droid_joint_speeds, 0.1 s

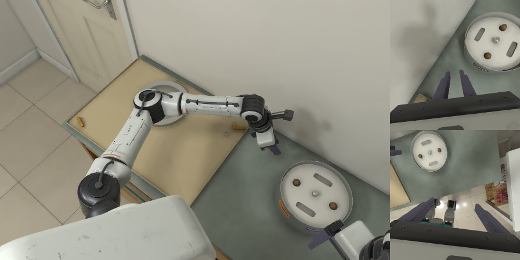R joints 119 31 -79 88 -64 115 -114, 416 -144 1155, 0 0 -100, 0 -100 0, 128. L joints 76 49 -71 90 75 -73 13, 607 240 899, 39 -19 -90, -45 -89 0, 30. Torso joints 317. Base. Camera 155 -80 1808, 22 48 -85, 89 -46 -3

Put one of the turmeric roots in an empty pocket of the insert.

[0.00, 0.00, 0.00, 0.00, 0.00, 0.00, 0.01, 0.00, -0.22, 0.48, 0.14, -0.12, 0.35, 0.16, -0.83, 0.77, 0.000, 0.000, 0.000, 0.00]
